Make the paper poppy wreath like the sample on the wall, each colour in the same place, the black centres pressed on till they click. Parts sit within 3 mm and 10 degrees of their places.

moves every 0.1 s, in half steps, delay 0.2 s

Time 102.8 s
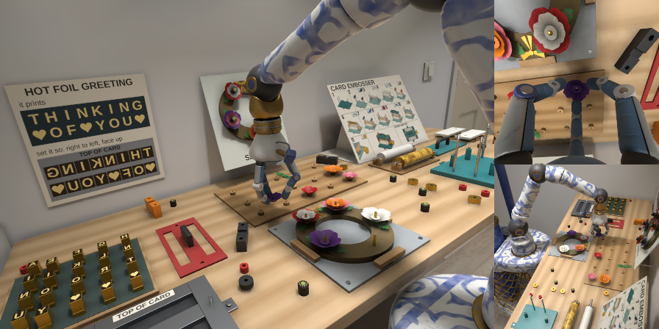C518 R513567396499600501400499510037t500473646i523513646m477513646e565473337

R606492461498478500500
R608490462498478500500
R604492465498478498500m501499500
R595492467498480498500
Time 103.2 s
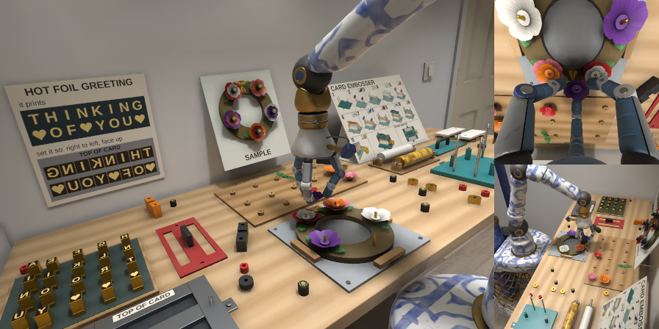C518 R536566388499600500400499494037t500473646i523513646m477513646e584467329

R578494472498484498500
R556496479500488498500
R534498487i499499500
R513498495498498498500
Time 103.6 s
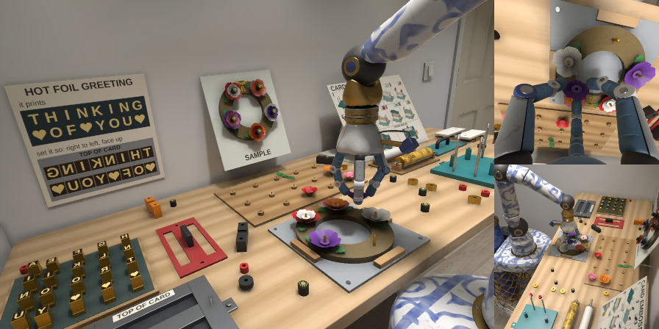C518 R554564381499600500402499480037t500473646i523513646m477513646e598466321

hold
Ri498499500
R500500500
Rm502499500
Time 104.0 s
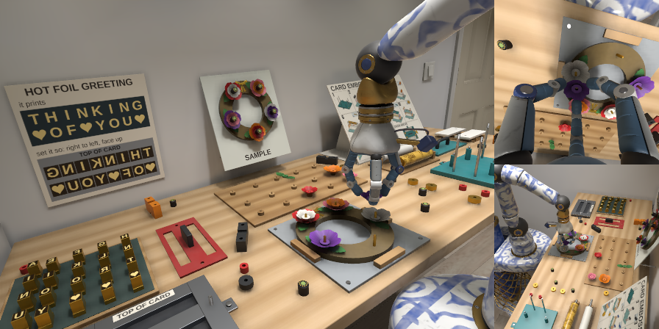C518 R557564380500600500402500478037t500473646i523512646m477513646e599466320

hold
hold
R505508495
R510518490500502500500
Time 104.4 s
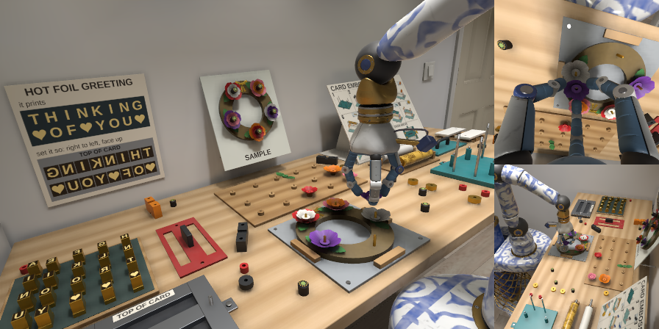C518 R557564380500600500402500478036t500473646i523512647m477513647e599466320

R513520488
R510518490500502500500
R505514495
R500510500
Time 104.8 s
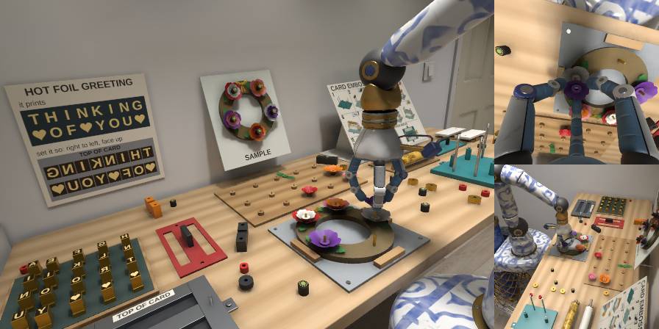C518 R559567379500600500402500479036t500473646i523512647m477513647e600467319

R497510503m501498499
R497510503
R500510502
R500510500m502500499
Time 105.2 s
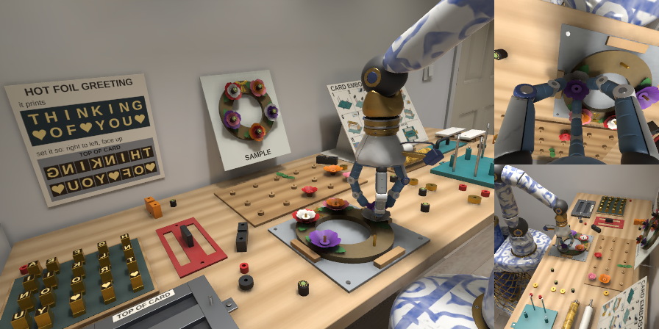C518 R559570379500600500402500480036t500473646i522512647m477513646e598466321

Rt500502500
R500502500
Rm501499500
hold
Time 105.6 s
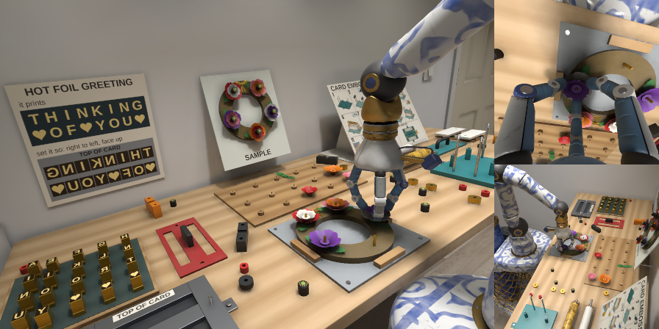C518 R559572379500600500402500480036t500473646i522512647m477513646e598466321

Rt500501500
Ri500499500m501500500
Rt500499500i501500500m500500499
Rt500498500i501501500m499501500
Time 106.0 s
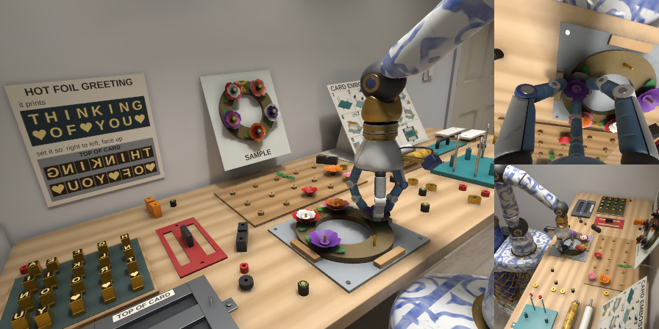C518 R559572379500600500402500480036t500474647i523512647m477513646e598466321

Rt500498500i502501500m498501500
Rt500497500i502502500m497502500
Rt500496500i505503500m496503500
Rt500496500i504503500
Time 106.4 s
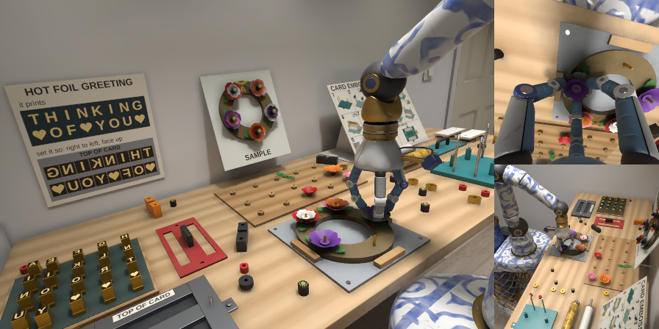C518 R559572379500600500402500480040t500472647i524513647m476514646e598466321

hold
Rm498501500
R500496500
R500480502
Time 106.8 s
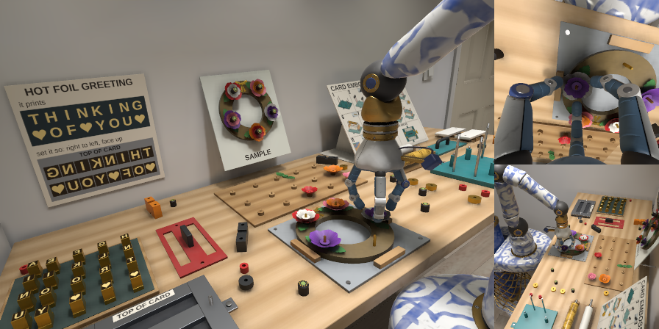C518 R559572379500600500402500480049t500467647i528516647m472516646e598466321

R502464511500498500500
R507466544500488500500
R511478580500476500500
R515496601500470500500
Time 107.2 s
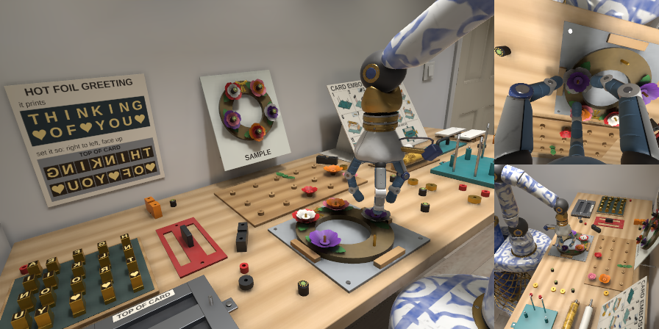C518 R560566383500600500403500476050t500467647i528516647m471517646e598466321

R518506608500468500500
R517510612500468500500
R517510612502468500500
R517510610502470500500e438532581
